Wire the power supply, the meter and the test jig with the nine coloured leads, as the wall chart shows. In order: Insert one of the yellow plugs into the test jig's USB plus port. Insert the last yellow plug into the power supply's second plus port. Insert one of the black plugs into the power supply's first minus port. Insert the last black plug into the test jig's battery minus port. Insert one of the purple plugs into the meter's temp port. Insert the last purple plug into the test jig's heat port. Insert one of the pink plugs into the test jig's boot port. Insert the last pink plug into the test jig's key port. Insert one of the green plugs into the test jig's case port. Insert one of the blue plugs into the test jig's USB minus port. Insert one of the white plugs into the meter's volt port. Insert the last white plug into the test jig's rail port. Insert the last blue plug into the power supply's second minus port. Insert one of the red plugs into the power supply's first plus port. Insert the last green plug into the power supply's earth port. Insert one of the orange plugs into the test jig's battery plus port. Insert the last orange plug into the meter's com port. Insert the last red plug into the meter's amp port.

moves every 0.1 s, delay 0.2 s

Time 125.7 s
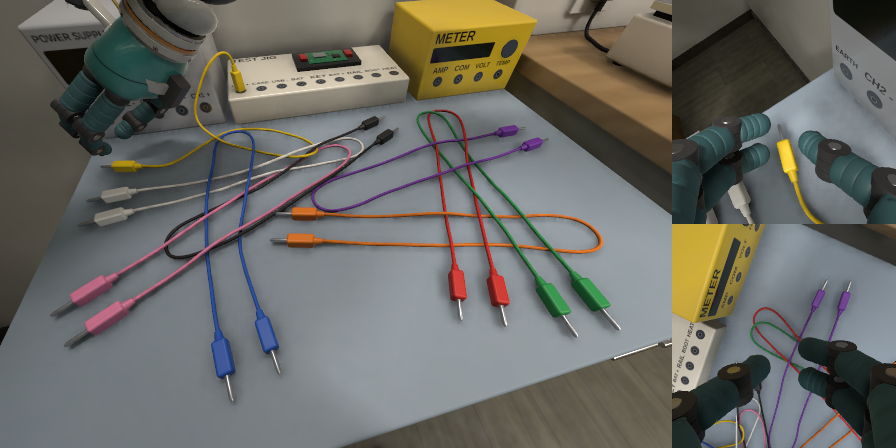C551 R551506340502598522570515430019t500482645i512518647m488517647e613466291 L431544324426567500529531591018t500519645i512483647m488483647e433462279 E485552

R543486508497477483500
R534489507496479484500
R523493505496483487500
R513496503497488491500
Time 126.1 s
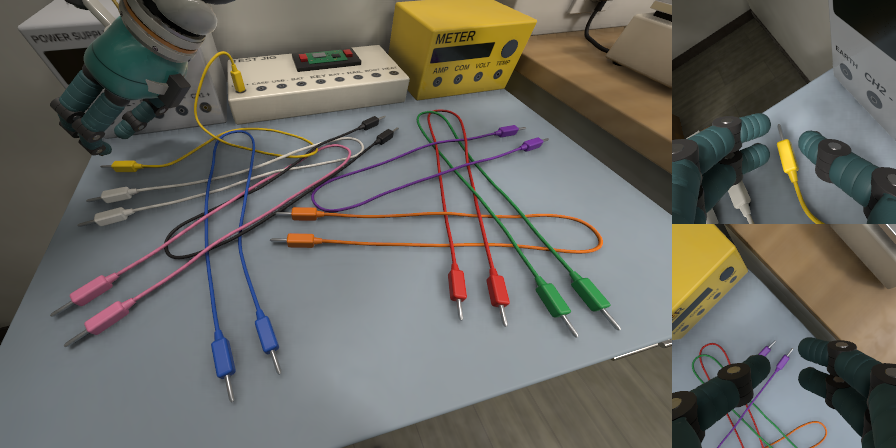C551 R571500344518596522590493458019t500482645i512518647m488517647e619458286 L431544324426567500529531591018t500519645i512483647m488483647e433462279 E485552

R505498501499494495500
R501499500500498498500
hold
hold
